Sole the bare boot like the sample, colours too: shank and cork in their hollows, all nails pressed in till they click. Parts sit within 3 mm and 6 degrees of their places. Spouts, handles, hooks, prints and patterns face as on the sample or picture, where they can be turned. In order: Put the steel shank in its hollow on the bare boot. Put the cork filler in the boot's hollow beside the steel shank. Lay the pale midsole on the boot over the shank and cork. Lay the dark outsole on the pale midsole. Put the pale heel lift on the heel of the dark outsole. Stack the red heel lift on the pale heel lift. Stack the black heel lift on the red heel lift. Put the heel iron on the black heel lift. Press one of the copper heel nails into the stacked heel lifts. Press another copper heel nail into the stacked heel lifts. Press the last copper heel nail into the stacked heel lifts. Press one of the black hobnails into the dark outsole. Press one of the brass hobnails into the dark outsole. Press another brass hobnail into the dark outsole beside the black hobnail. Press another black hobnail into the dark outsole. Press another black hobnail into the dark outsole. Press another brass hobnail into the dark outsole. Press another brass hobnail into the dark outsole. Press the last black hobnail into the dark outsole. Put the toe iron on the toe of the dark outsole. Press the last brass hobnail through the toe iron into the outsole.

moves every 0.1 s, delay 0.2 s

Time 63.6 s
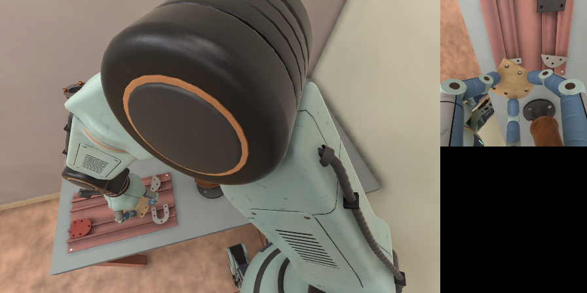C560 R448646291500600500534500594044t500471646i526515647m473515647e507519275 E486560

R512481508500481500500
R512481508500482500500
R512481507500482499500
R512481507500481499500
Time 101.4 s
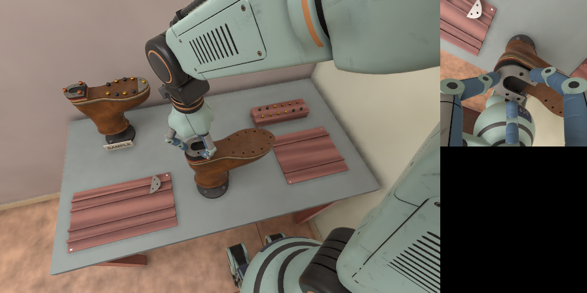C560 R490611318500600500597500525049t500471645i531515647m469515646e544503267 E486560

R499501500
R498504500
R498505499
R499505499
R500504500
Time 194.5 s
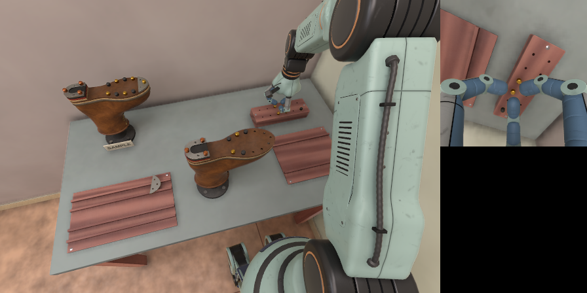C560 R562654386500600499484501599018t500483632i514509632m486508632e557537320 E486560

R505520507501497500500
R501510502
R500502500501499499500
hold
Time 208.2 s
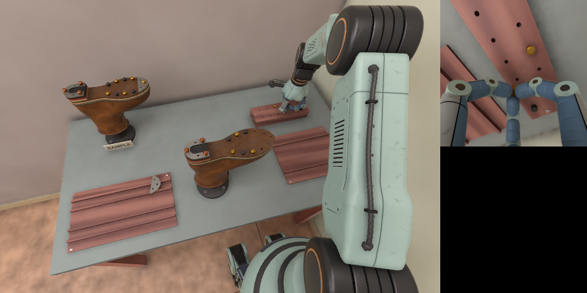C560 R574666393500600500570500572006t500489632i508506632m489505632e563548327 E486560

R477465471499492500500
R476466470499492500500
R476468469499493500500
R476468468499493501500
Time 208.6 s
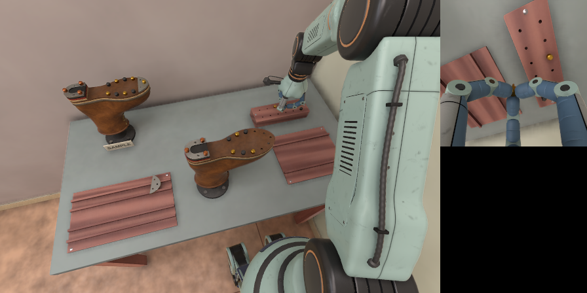C560 R565651382500600500561500579006t500489632i508506632m489505632e558532316 E486560

R475468468499492501500
R475469469500493500500
R475470468499493500500
R475471467499492500500
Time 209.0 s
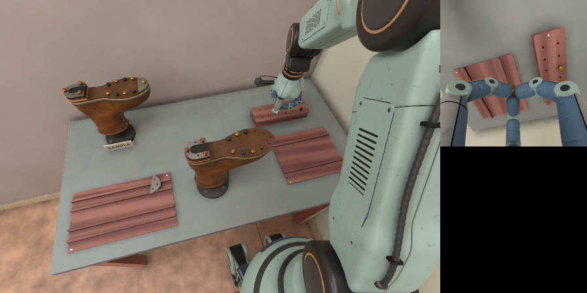C560 R555637368500600500552500586006t500489632i508506632m489505632e553518301 E486560

R474472467499492500500
R473474466499492501500
R474478465499492501500
R475484467499492500500
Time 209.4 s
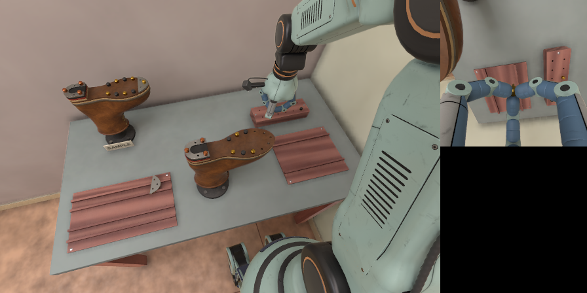C560 R543624354501600501541499591006t500489632i508506632m489505632e549509284 E486560

R477490470499493500500
R482498479499495500500
R489504487499497501500
R495505494i474481466m531484463
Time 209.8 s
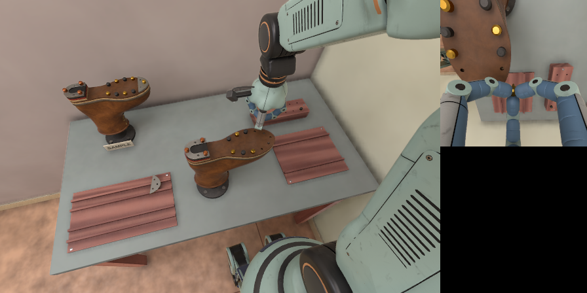C560 R532616340501600501530499595006t500489632i508506632m489505632e549503270 E486560

hold
hold
hold
R500502500
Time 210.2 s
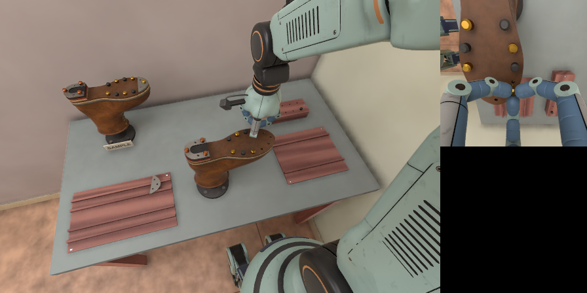C560 R529618336500600500528500596006t500489632i508506632m489505632e549503269 E486560

R500504500
R500505500
R501505500
R501506500
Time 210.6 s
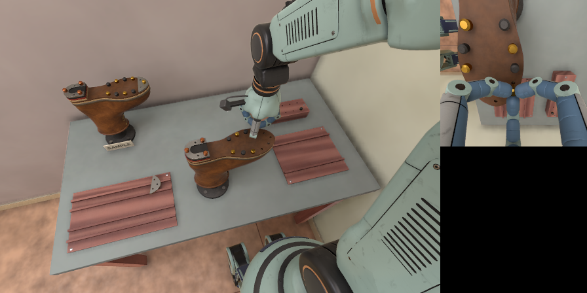C560 R529619336500600500528500596006t500489632i508506632m489505632e549503269 E486560

R500508500
R500509500
R500509500
R500508500
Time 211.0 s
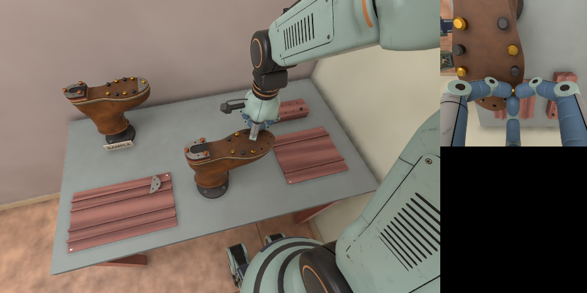C560 R529622336500600500528501596006t500489632i508506632m489505632e549504271 E486560

R500511500
R501511501i472483465m530484464
hold
hold
R501505501t500513491i483489485m519490485
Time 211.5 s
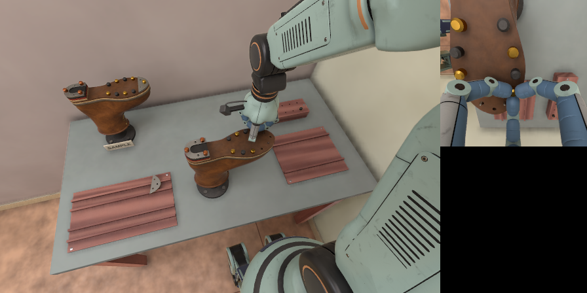C560 R529623336500600500528500596007t500489631i508506631m489505632e548504272 E486560

R501501501t500500501i499499500m501499500
R501500501t500498500i501501500m499501500
R501499500t500497499i503502500m498502500
Rm498502500
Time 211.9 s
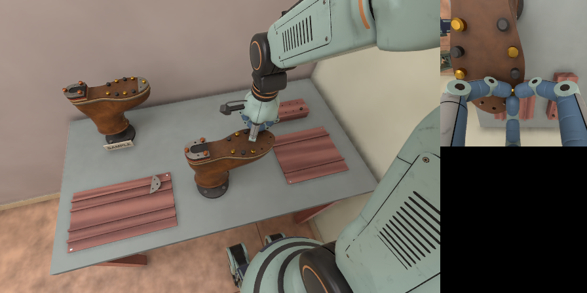C560 R529622336500600500528500596007t500488632i508506632m489505632e549504271 E486560

R500500500i503502500
Rt500499501i502501500
Rm499501500
R500499501t500498501i503501501m498502500
R502494503t500498501
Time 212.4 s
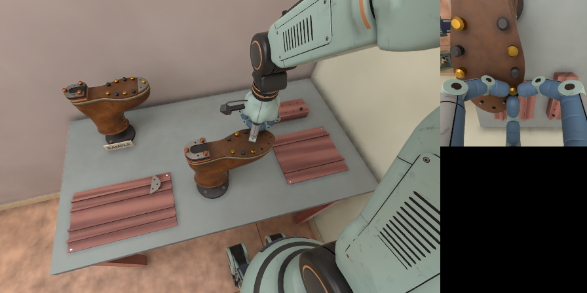C560 R530622336500600500528500596013t500485631i512508632m487507632e548504271 E486560

R506490506500501500500
R516492515500504500500
R525497525500506499500
R532505533500507499500
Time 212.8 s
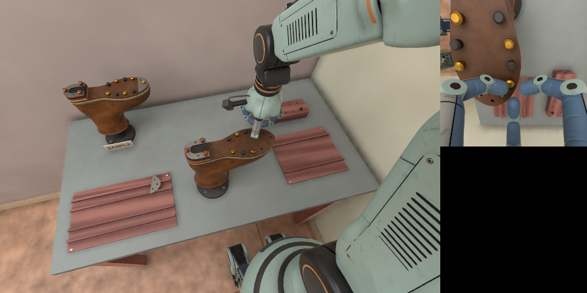C560 R531619338499600500529500596017t500483633i514509632m485508632e549504271 E486560

R535512537500507500500
R536517537501507500500
R535519536501507499500
R535521535501508499500
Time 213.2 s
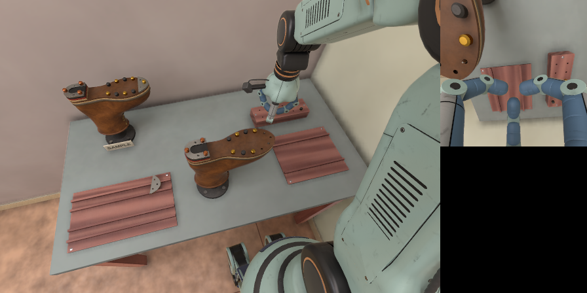C560 R546622352499600499539501592018t500483633i514509632m485508632e550507281 E486560

R534522535501508500500
R534523536501507500500
R534524535501507499500
R533525534501507499500
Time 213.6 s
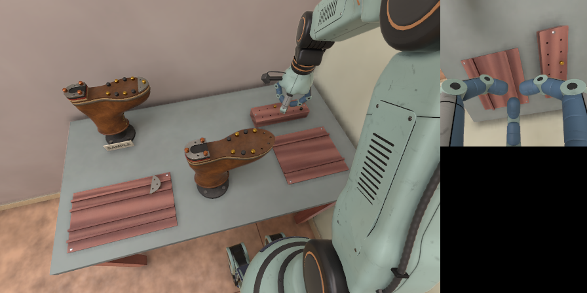C560 R563633370499600499550501586018t500483633i514509632m485508632e556518300 E486560

R532526534501507499500
R533528534500507500500
R532529533500507500500
R531531531501507499500
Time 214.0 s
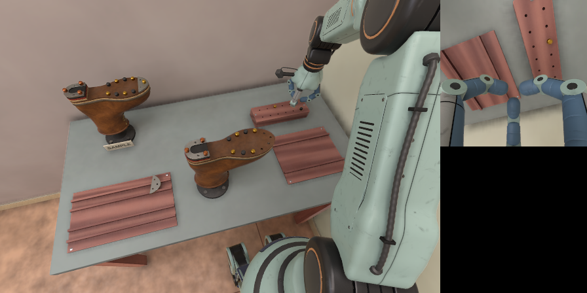C560 R576643383500600499558501581018t500483633i514509632m485508632e561527311 E486560

R528533529501507499500
R523534525501507500500
R518534519501507500500
R510528512501505499500
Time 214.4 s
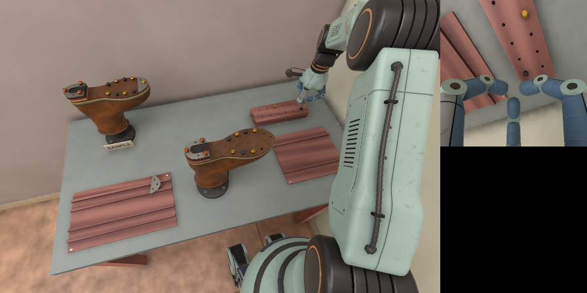C560 R589656396500600499567501575018t500483633i514509632m485508632e569544324 E486560

R504521506501503499500
R501510502
hold
hold
